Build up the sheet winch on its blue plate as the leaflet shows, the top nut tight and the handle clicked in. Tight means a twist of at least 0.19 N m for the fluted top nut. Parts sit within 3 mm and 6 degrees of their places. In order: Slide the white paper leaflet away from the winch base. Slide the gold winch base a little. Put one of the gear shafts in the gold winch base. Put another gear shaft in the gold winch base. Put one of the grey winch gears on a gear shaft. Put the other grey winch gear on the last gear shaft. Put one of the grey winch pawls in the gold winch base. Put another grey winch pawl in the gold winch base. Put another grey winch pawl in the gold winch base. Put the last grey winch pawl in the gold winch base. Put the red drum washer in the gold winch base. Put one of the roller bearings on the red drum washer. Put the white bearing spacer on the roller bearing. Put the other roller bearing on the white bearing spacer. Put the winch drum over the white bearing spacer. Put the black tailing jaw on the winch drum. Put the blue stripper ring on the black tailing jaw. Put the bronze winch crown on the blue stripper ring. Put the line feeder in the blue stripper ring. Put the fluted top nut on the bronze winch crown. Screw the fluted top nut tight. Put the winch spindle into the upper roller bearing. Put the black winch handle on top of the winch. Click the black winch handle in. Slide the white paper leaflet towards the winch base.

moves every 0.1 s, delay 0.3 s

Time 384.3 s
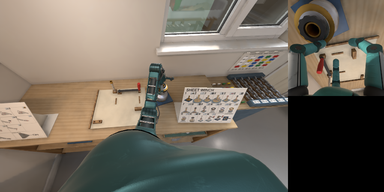C556 R523650372497600495441494419065t500464651i537522653m463521652e504624304

R525501508
R526501500
R522501494
R517500488t500502500
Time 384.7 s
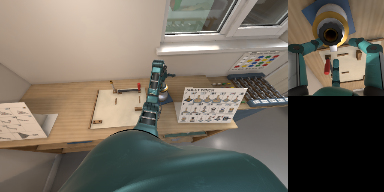C556 R529650378497600495441494419072t500452653i537522653m463521652e508618308

R512500484t500505500
R508500480t500505499
R502500478t500505499
R494500479
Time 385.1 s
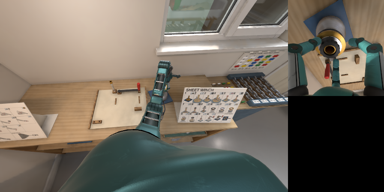C556 R537650374497600496441494419072t500453653i537522653m463521652e511620305

R487500482t500504500
R480500487t500505500
R475500493t500507499
R471500501
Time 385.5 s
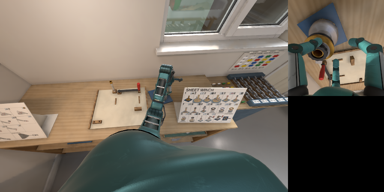C556 R536650365497600496440495420072t500453653i537522653m463521652e510626300

R474500509
R480501515t500498501
R486501520t500495501
R493500523t500493501
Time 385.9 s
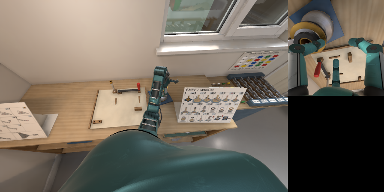C556 R527650364497600496440495420066t500463651i537522653m463521652e506628299

R499500524t500491501
R507500524t500490502
R515501521t500489502
R522501517502501499500
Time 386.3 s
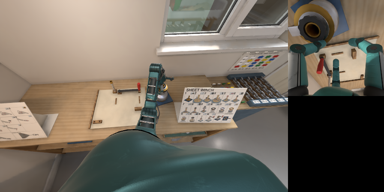C556 R523650372497600495441494419065t500463651i537522653m463521652e504624304

R525502512503501498500t500492501
R528503506503500498500
R526503502502500498500t500497500
R517502501t500499500
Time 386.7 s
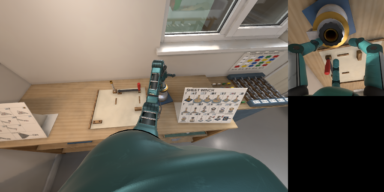C556 R530650379498600497441497419071t500454653i537522653m463521652e507619308

Rt500504499
R500499501501500500500t500505499
hold
Rt500502500
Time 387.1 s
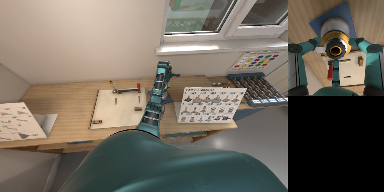C556 R537650379500600499441499419072t500452653i537522653m463521652e510618307

Rt500503500i497498500m503498500
Rt500505500i496497500m504498500
Ri496497500m504498500
Rt500504500i495497500m504498500
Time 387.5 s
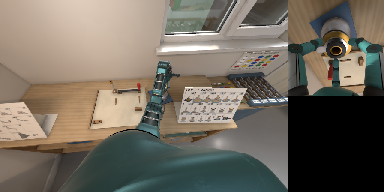C556 R537650380499600500441499419069t500457652i537521653m464521652e510619307

Rt500504500i495497500m504498500
Rt500504500i495497500m504498500
Rt500504500i495497500m504498500
Rt500504500i495497500m504498500
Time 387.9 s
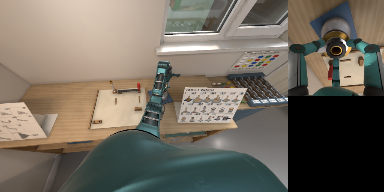C556 R537650380499600500441499419057t500462652i531518653m468518652e510619307

Rt500504500i498499500m501499500
Rt500504501i500500499m499500500
Rt500504500
Rt500505498i490495497m509495497
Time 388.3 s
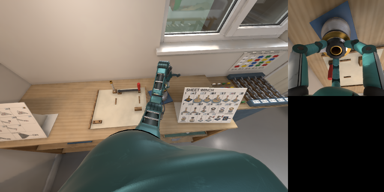C556 R537650380500600500441499419049t500468652i528516653m471517653e510619307

Rt500513495i479488492m520488492
Rt500521491i469482484m530483485
Rt500522490i468482483m531482484
hold
hold
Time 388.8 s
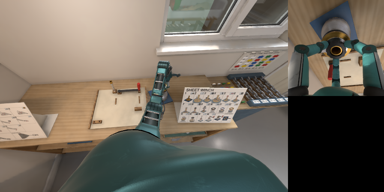C556 R537650380499600500441499419047t500470652i528516653m471517652e510619307

R500500499500508500500
R500500499501516500500
R499500500501520499500
R499500500500521499500
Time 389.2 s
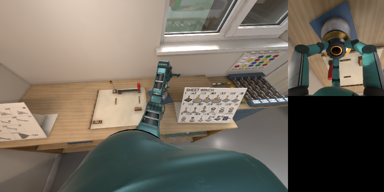C556 R537650380499600499438499422047t500471652i527516653m471517653e510618308

R499500500500521499500
R499500500501521500500
R499500500501521499500
R499500500500520499500
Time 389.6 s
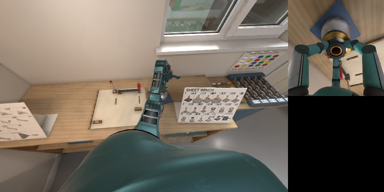C556 R537650379499600499418499442046t500471652i527515653m471517653e508616310

R499500500500520499500
R500500500500521500500
R500500500500521500500
R499500500500521499500
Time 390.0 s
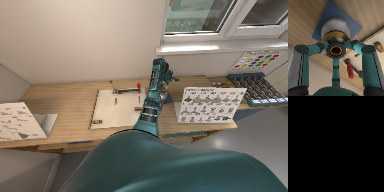C556 R537650379499600500405499468046t500471652i526515652m471517652e507613312

R499500500500521499500
R499500500500520499500
R499500501500520499500
R500500501500521499500
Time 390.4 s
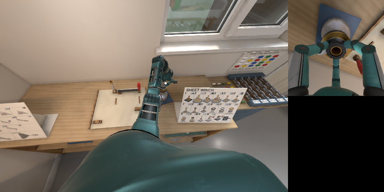C556 R537650379499600500400499497045t500471651i526515652m471517652e507608316

R500500501500521500500
R500500500500519500500
R500500500500513499500
hold
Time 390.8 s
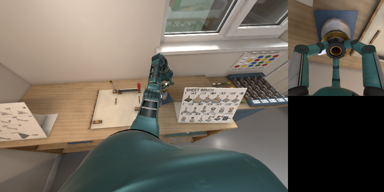C556 R537650379499600500403499526045t500471652i527515653m471517652e508602320

hold
hold
Rt500511496i484490493m516490494
Rt500499500i499500500m501500500
